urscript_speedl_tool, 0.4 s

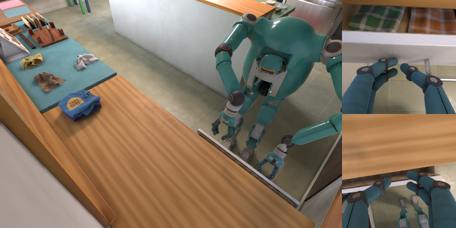R 254 873 636, -19 97 -16, -62 1 79, 29, tips 0 -24 146, 12 23 147, -12 22 147. L 495 1062 495, -47 77 -44, -68 0 73, 4, tips 0 11 146, 12 -10 147, -12 -10 146. Base. Camera 1761, 0 74 67, 100 0 0

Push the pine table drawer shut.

speedl(in_tool([0.000, 0.000, 0.000, 0.00, 0.00, 0.00]), a=5) # right
rq_move(195) # right
set_thumb([0.000, 0.000, 0.000]) # right
set_index([0.000, 0.000, 0.000]) # right
set_middle([0.000, 0.000, 0.000]) # right
speedl(in_tool([0.053, 0.005, 0.044, -0.01, 0.12, 0.00]), a=5) # left
rq_move(247) # left
set_thumb([0.000, 0.000, 0.000]) # left
set_index([0.000, 0.002, 0.000]) # left
set_middle([0.000, 0.000, 0.000]) # left
set_base([0.000, 0.000, 0.000])
